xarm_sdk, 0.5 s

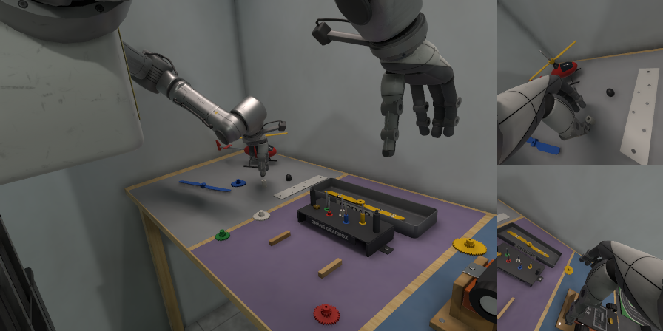R 483 -215 273, 0 0 -100, 100 0 0, 104, tips 9 -10 133, 25 112 135, 7 113 135, -11 113 131. L 564 308 62, 0 0 -100, -60 -80 0, 30, tips 15 -28 134, 25 -74 136, 7 -74 136, -11 -44 71. Base. Camera 37 -474 424, 49 80 -34, 83 -55 -12
right.set_servo_cartesian([482.5, -214.6, 272.9, -179.9, 0.0, 90.0])
right.set_gripper_position(850)
right.move_thumb(8.8, -10.0, 133.1)
right.move_index(24.9, 112.2, 134.9)
right.move_middle(6.5, 112.7, 135.3)
right.move_ring(-11.4, 113.1, 131.3)
left.set_servo_cartesian([563.8, 308.0, 62.2, 179.9, 0.2, -36.8])
left.set_gripper_position(246)
left.move_thumb(14.8, -27.8, 134.0)
left.move_index(25.5, -74.0, 135.6)
left.move_middle(6.7, -73.9, 135.5)
left.move_ring(-10.9, -43.7, 71.4)
base.move(0.0, 0.0, 0.0)

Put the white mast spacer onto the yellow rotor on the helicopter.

right.set_servo_cartesian([482.7, -214.7, 272.8, -179.9, 0.0, 90.0])
left.set_servo_cartesian([565.2, 310.3, 24.0, 180.0, 0.1, -36.8])
left.set_gripper_position(203)
left.move_thumb(15.0, -29.8, 134.8)
left.move_index(25.5, -70.5, 135.6)
left.move_middle(6.7, -71.5, 135.8)
left.move_ring(-10.9, -43.7, 71.6)
base.move(0.0, 0.2, 0.0)
